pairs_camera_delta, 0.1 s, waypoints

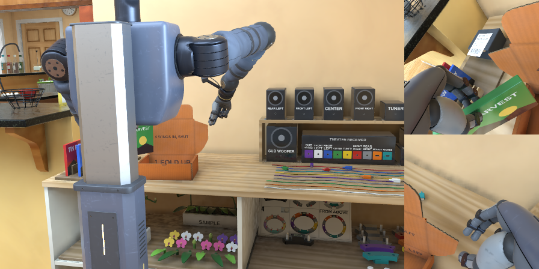R 42 -55 1842, -35 91 21, 13 -17 98, 23, tips 15 27 125, 24 65 125, 6 66 125, -10 40 66, -21 39 60. L -279 -39 1771, -1 98 22, 64 17 -75, 8, tips 15 -36 124, 24 -58 125, 6 -59 125, -10 -43 56, -22 -42 51. Base. Camera 479, -3 -98 -17

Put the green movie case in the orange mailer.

R: position x=-1 y=-1 z=+0 rotation rx=+0.5 ry=-0.1 rz=-0.5 grip=+1 thumb thumb_x=+0 thumb_y=+0 thumb_z=+0 index index_x=+0 index_y=+0 index_z=+0 middle middle_x=+0 middle_y=+0 middle_z=+0 ring ring_x=+0 ring_y=+0 ring_z=+0 little little_x=+0 little_y=+0 little_z=-1 | L: position x=+60 y=-2 z=+0 rotation rx=+3.1 ry=+20.5 rz=+4.1 grip=-8 thumb thumb_x=+1 thumb_y=-17 thumb_z=-6 index index_x=-2 index_y=+8 index_z=-3 middle middle_x=+0 middle_y=+8 middle_z=-3 ring ring_x=+0 ring_y=+0 ring_z=+0 little little_x=+0 little_y=+0 little_z=+0 | base forward=+0 left=+0 turn_left=+0.1
